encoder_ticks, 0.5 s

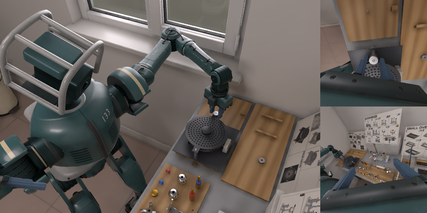R joints 120 88 -60 122 -50 74 9, 316 -244 458, 56 68 -47, 73 -67 -10, 110. L joints 76 109 -74 122 95 -89 -81, 266 477 122, 0 0 -100, 100 -8 0, 33. Torso joints 371. Base. Camera 665 -185 994, -51 45 -74, 71 71 -6
3416,3044,1362,3439,1479,2891,2153,110,2910,3293,1201,3440,3129,1033,1125,33,371,0,0,2048

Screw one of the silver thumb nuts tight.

3415,3048,1361,3443,1480,2888,2151,110,2915,3294,1194,3442,3126,1034,1846,33,372,0,0,2048
